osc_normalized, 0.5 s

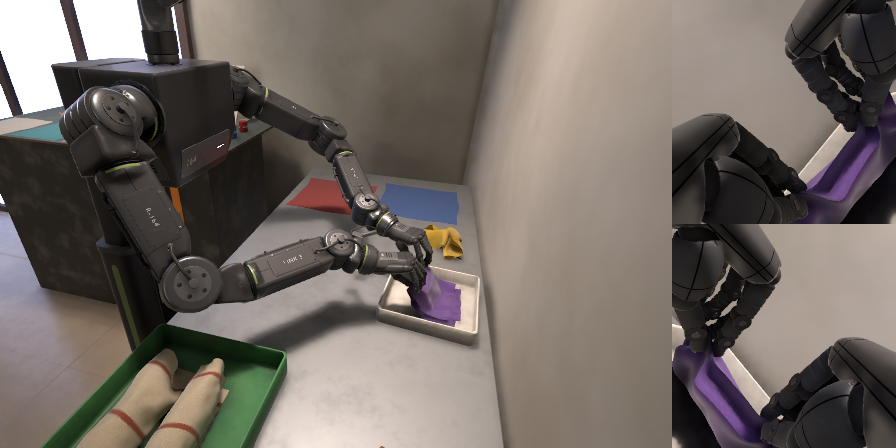R 624 -28 872, 57 8 -82, 78 24 57, 0, tips 13 34 104, 20 44 106, 4 45 104, -10 38 101, -23 40 92. L 633 54 871, 55 -20 -81, -71 40 -58, 0, tips 14 -34 104, 20 -45 106, 3 -44 104, -10 -37 101, -24 -40 92. Base. Camera 611 -725 1383, -21 85 -48, 97 25 3

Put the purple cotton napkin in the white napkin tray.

[-0.109, 0.014, -0.117, 0.034, 0.215, -0.003, 1.00, 0.000, 0.000, 0.000, 0.000, 0.000, 0.000, 0.000, 0.000, 0.000, 0.000, 0.000, 0.000, 0.000, 0.000, 0.000, -0.110, 0.010, -0.119, 0.021, 0.222, 0.001, 1.00, 0.000, 0.000, 0.000, 0.000, 0.000, 0.000, 0.000, 0.000, 0.000, 0.000, 0.000, 0.000, 0.000, 0.000, 0.000, 0.000, 0.000, 0.000]
